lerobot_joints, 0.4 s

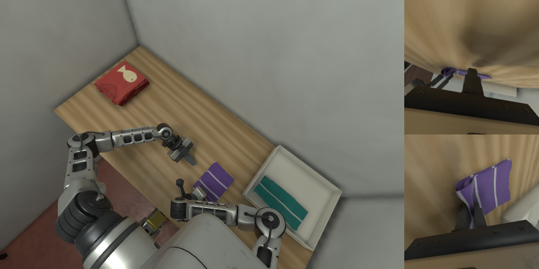R joints 72 -6 -118 109 -135 100 42, 293 26 802, 50 -20 -85, 85 -8 52, 12. L joints 21 55 -46 101 -77 57 105, 367 155 805, -1 -76 -65, 100 0 0, 0. Torso joints 417. Base. Camera 224 61 1653, 31 16 -94, 63 -77 8
{"right_j1.pos": 71.6, "right_j2.pos": -6.4, "right_j3.pos": -117.6, "right_j4.pos": 108.7, "right_j5.pos": -134.7, "right_j6.pos": 100.2, "right_j7.pos": 42.1, "right_grip.pos": 11, "left_j1.pos": 21.0, "left_j2.pos": 55.3, "left_j3.pos": -45.6, "left_j4.pos": 100.9, "left_j5.pos": -77.2, "left_j6.pos": 57.1, "left_j7.pos": 104.6, "left_grip.pos": 0, "t1.pos": 416.9, "forward.pos": 0.0, "left.pos": 0.0, "turn_left.pos": 0.0}

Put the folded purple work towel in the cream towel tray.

{"right_j1.pos": 71.5, "right_j2.pos": -7.1, "right_j3.pos": -117.4, "right_j4.pos": 107.8, "right_j5.pos": -133.9, "right_j6.pos": 101.1, "right_j7.pos": 42.0, "right_grip.pos": 6, "left_j1.pos": 21.0, "left_j2.pos": 55.3, "left_j3.pos": -45.6, "left_j4.pos": 100.9, "left_j5.pos": -77.2, "left_j6.pos": 57.1, "left_j7.pos": 104.6, "left_grip.pos": 1, "t1.pos": 416.9, "forward.pos": 0.0, "left.pos": 0.0, "turn_left.pos": 0.0}
